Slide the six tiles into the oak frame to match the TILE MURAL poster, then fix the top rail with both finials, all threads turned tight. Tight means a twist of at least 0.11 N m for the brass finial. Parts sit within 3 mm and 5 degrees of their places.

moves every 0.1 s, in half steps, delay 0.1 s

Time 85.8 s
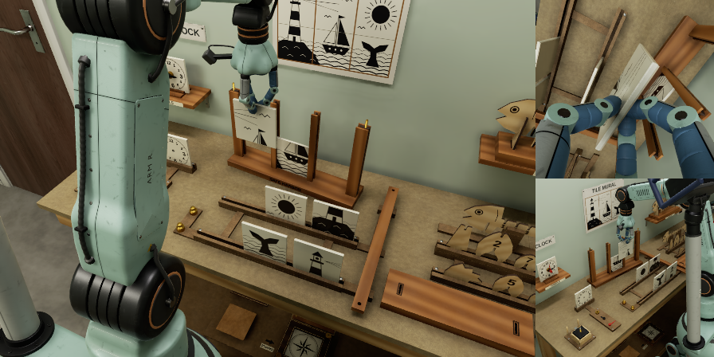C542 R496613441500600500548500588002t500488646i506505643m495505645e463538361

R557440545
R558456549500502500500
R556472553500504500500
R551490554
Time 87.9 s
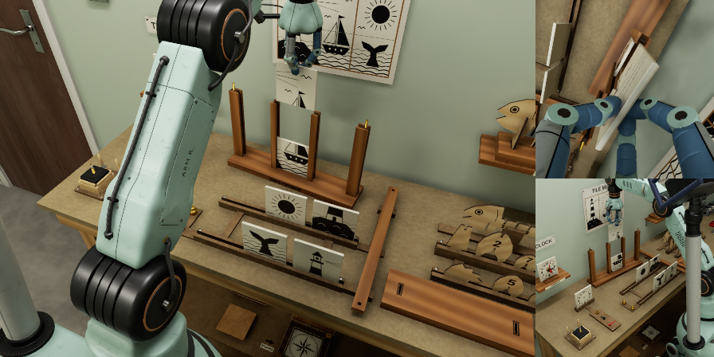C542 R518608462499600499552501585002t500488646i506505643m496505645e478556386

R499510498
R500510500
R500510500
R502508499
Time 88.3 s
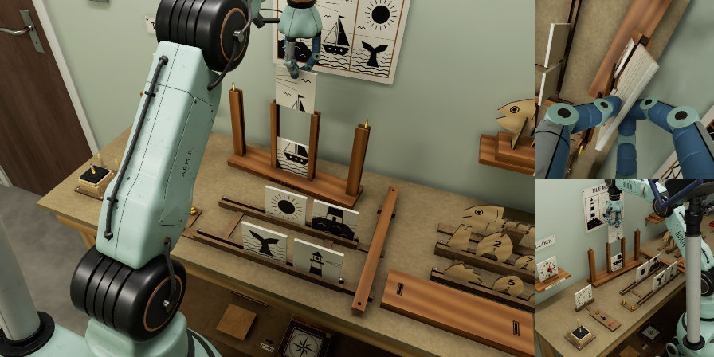C542 R517610462499600499552501585002t500488646i506505643m496505645e478556386

R502504499
hold
hold
hold
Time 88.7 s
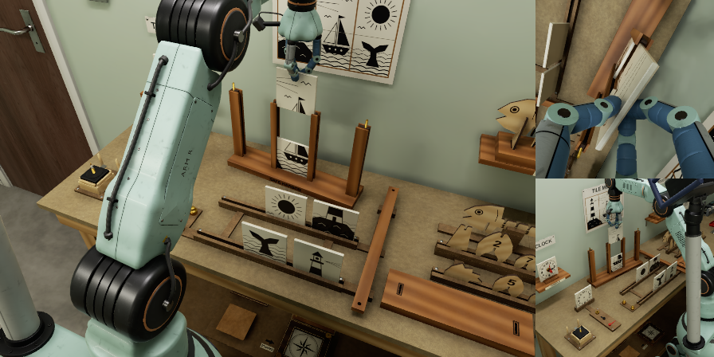C542 R518611462499600499552501585002t500488646i506505643m496505645e478556386

R500512500
R499528498
R497548500
R498560501
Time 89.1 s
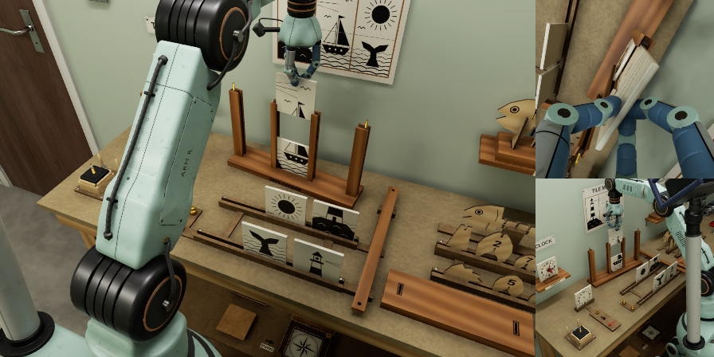C542 R517617462499600499552501585002t500488646i506505643m496505645e478555385

R500568500
R502566499
R502552499
R500538500
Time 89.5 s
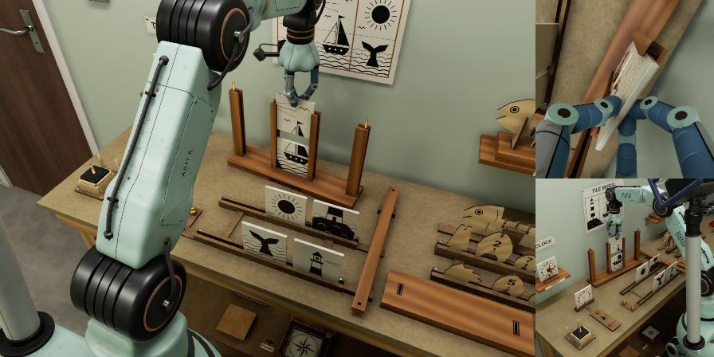C542 R518631462499600499552502585002t500488646i506505643m496505645e478556386

R500524500
R499516498
R499510498
R500506500
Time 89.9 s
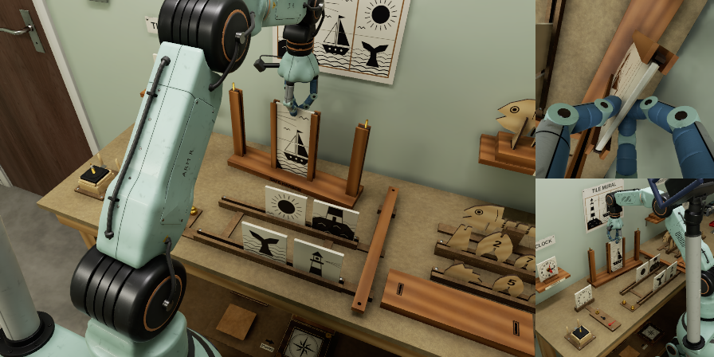C542 R518635462499600499552501585002t500489646i506505643m496505645e478556387

hold
hold
R500500500
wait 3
Rt500515492i485490489m517488487
Rt500503499i497498499m503498499
Rt500498500i502501500m498501500
Rt500496500i504502500m496502500
Rt500495500i506502500m492503500
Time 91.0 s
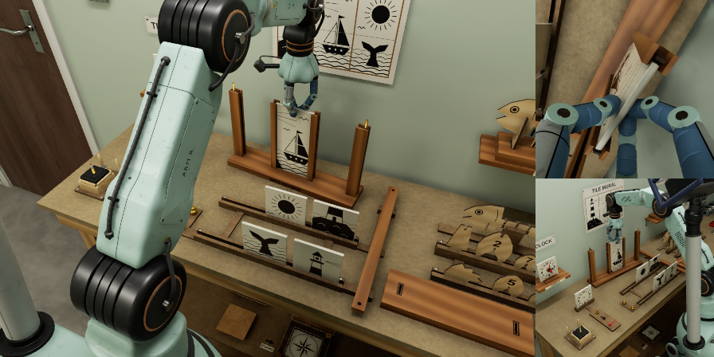C542 R517635462499600499552501585006t500486646i507507644m494507646e478557387

Rt500494500i506502502m491503501
Rt500497500i506502502m492502501
Ri505501502
R500496500i503501501
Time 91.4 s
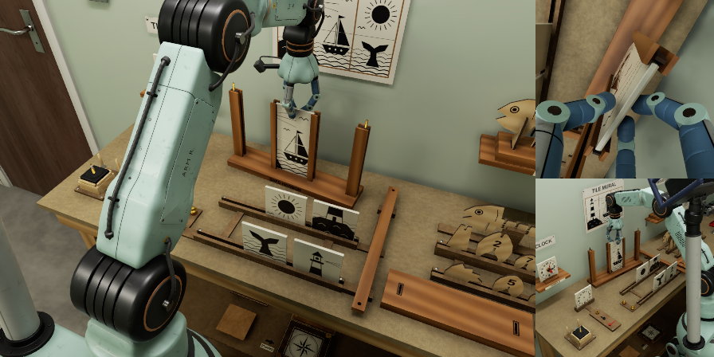C542 R517635462499600499552501585020t500481646i514509645m485510646e478557387

R500484500
R500464500
R502436496
R507424480500498500500t500499500i501500500m499500500
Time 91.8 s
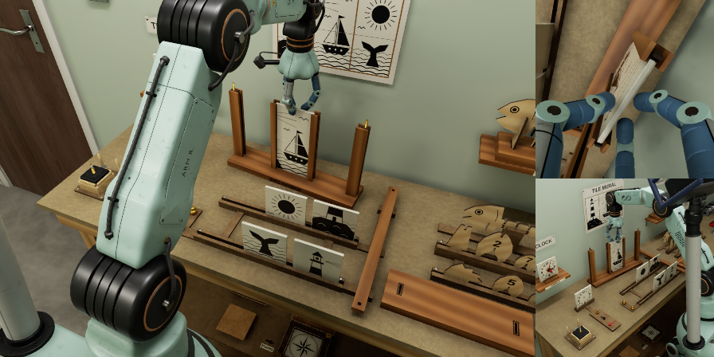C542 R517630462499600499552501585022t500481646i516509646m484510646e478555385

R517438449500494500500
R525466421500494500500i502501500
R531504406500496500500t500499500
R533530402500496500500t500499500m499501500
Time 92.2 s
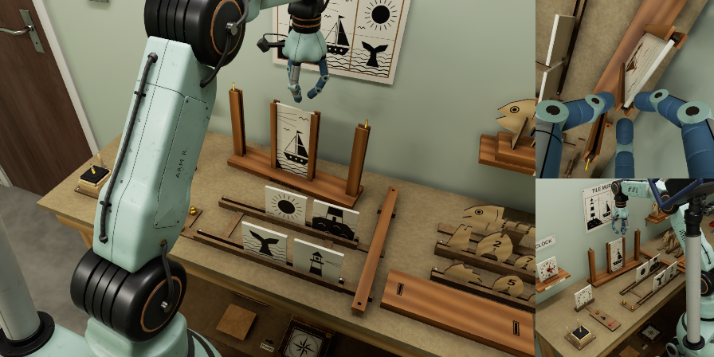C542 R522619449499600500549501587024t500480646i517510646m483510646e476547374

R533542402499496498500t500499500
R533544402499496498500t500498500i501501500m498501500
R533542402500496500500
R531546406500496500500i502501500
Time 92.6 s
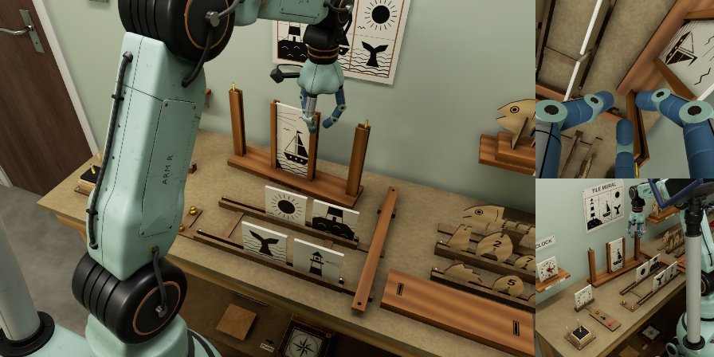C542 R529628428500600500546500589027t500478646i518511646m482511646e474541363

R528556418499496498500
R523566432499496498500
R518574451499496498500
R511574469499496498500
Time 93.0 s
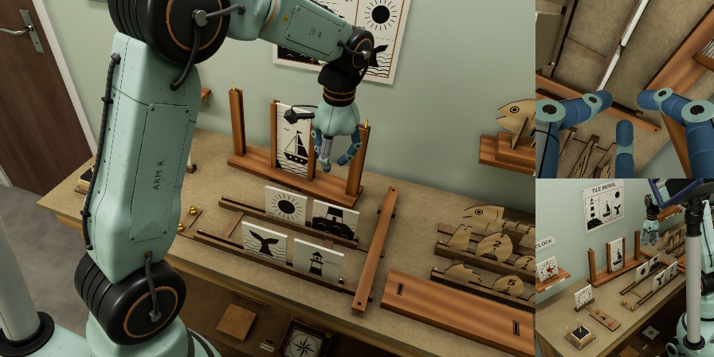C542 R534641411500600500544500590029t500478646i520511646m481511646e475540361

R505560484
R501542492500498500500
R500526497
R500514500
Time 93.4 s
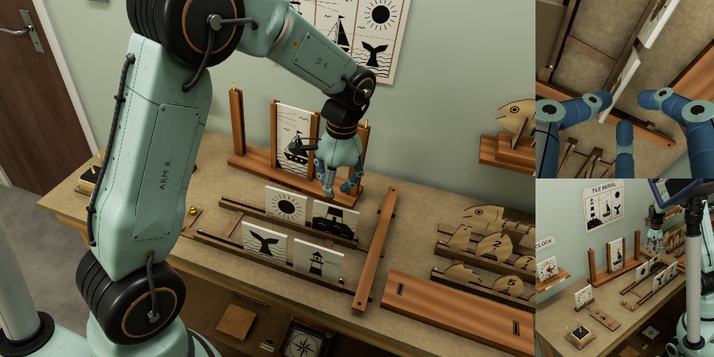C542 R535653407500600500542500591029t500478646i520511646m481511646e478542363

hold
hold
R504508499
R509516496
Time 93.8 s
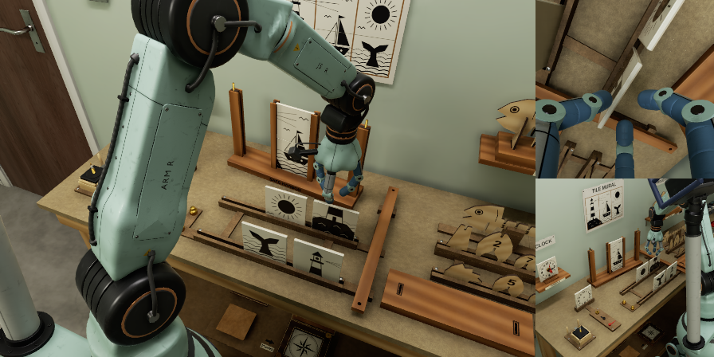C542 R535654407500600500541500591029t500478646i520511646m481511646e479543363

R514524495500498500500
R514528495
R509532496
R506530498
